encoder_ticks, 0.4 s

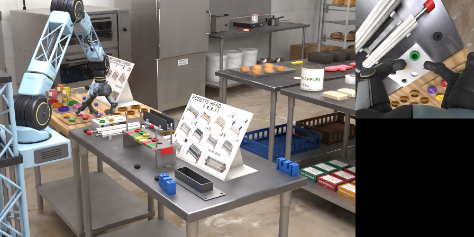R joints -34 37 6 99 -6 45 -89, 597 428 91, 0 -1 -100, -67 74 -1, 41, tips 0 -34 158, 30 125 157, 0 31 160, -30 125 157. Torso joints 530. Base. Camera -588 -1901 841, 56 78 -29, 81 -59 0
1660,2467,2119,3169,1982,2564,1036,41,0,-34,158,30,125,157,0,31,160,-30,125,157,530,0,0,2048

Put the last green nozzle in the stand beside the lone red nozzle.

1661,2473,2119,3176,1981,2545,1039,41,0,-34,158,30,124,157,0,31,160,-30,125,157,530,0,0,2048
